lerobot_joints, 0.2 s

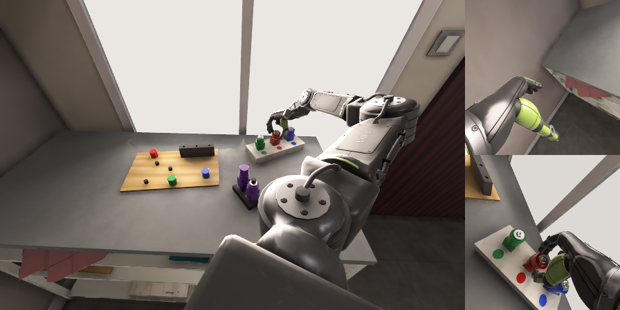R joints 80 113 -101 66 127 -40 -41, 205 -779 91, 2 -2 -100, 92 -39 2, 45, tips 15 17 124, 24 76 125, 6 77 125, -10 40 66, -21 39 59. L joints 67 18 -40 93 33 -104 40, 579 111 232, 0 0 -100, -100 0 0, 96, tips 15 12 123, 21 -106 124, 4 -106 125, -13 -107 122, -28 -104 102. Torso joints 374. Base. Head -63 41. Camera 59 -78 571, 35 -67 -66, -89 -46 0
{"right_j1.pos": 80.3, "right_j2.pos": 113.4, "right_j3.pos": -101.4, "right_j4.pos": 65.8, "right_j5.pos": 126.7, "right_j6.pos": -40.3, "right_j7.pos": -41.2, "right_grip.pos": 47, "right_thumb_x.pos": 15.2, "right_thumb_y.pos": 16.8, "right_thumb_z.pos": 124.4, "right_index_x.pos": 23.7, "right_index_y.pos": 76.1, "right_index_z.pos": 125.2, "right_middle_x.pos": 6.2, "right_middle_y.pos": 76.8, "right_middle_z.pos": 125.3, "right_ring_x.pos": -9.7, "right_ring_y.pos": 40.0, "right_ring_z.pos": 66.1, "right_little_x.pos": -21.1, "right_little_y.pos": 38.9, "right_little_z.pos": 59.3, "left_j1.pos": 66.6, "left_j2.pos": 17.9, "left_j3.pos": -39.6, "left_j4.pos": 92.7, "left_j5.pos": 32.6, "left_j6.pos": -104.4, "left_j7.pos": 39.9, "left_grip.pos": 100, "left_thumb_x.pos": 15.0, "left_thumb_y.pos": 12.0, "left_thumb_z.pos": 123.1, "left_index_x.pos": 21.1, "left_index_y.pos": -105.6, "left_index_z.pos": 124.2, "left_middle_x.pos": 4.0, "left_middle_y.pos": -106.2, "left_middle_z.pos": 125.3, "left_ring_x.pos": -12.6, "left_ring_y.pos": -106.9, "left_ring_z.pos": 121.5, "left_little_x.pos": -28.2, "left_little_y.pos": -104.4, "left_little_z.pos": 102.2, "t1.pos": 374.4, "forward.pos": 0.0, "left.pos": 0.0, "turn_left.pos": 0.0, "pan.pos": -62.5, "tilt.pos": 41.2}

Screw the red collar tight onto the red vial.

{"right_j1.pos": 91.5, "right_j2.pos": 108.4, "right_j3.pos": -106.3, "right_j4.pos": 51.9, "right_j5.pos": 133.8, "right_j6.pos": -56.7, "right_j7.pos": -66.9, "right_grip.pos": 47, "right_thumb_x.pos": 15.3, "right_thumb_y.pos": 16.6, "right_thumb_z.pos": 124.4, "right_index_x.pos": 23.6, "right_index_y.pos": 76.0, "right_index_z.pos": 125.2, "right_middle_x.pos": 6.2, "right_middle_y.pos": 76.6, "right_middle_z.pos": 125.3, "right_ring_x.pos": -9.8, "right_ring_y.pos": 40.0, "right_ring_z.pos": 66.2, "right_little_x.pos": -20.8, "right_little_y.pos": 38.9, "right_little_z.pos": 59.3, "left_j1.pos": 66.6, "left_j2.pos": 17.9, "left_j3.pos": -39.6, "left_j4.pos": 92.7, "left_j5.pos": 32.6, "left_j6.pos": -104.4, "left_j7.pos": 39.9, "left_grip.pos": 100, "left_thumb_x.pos": 15.0, "left_thumb_y.pos": 12.0, "left_thumb_z.pos": 123.1, "left_index_x.pos": 21.1, "left_index_y.pos": -105.6, "left_index_z.pos": 124.2, "left_middle_x.pos": 4.0, "left_middle_y.pos": -106.2, "left_middle_z.pos": 125.3, "left_ring_x.pos": -12.6, "left_ring_y.pos": -106.9, "left_ring_z.pos": 121.5, "left_little_x.pos": -28.2, "left_little_y.pos": -104.4, "left_little_z.pos": 102.2, "t1.pos": 374.4, "forward.pos": 0.0, "left.pos": 0.0, "turn_left.pos": 0.0, "pan.pos": -62.4, "tilt.pos": 41.2}
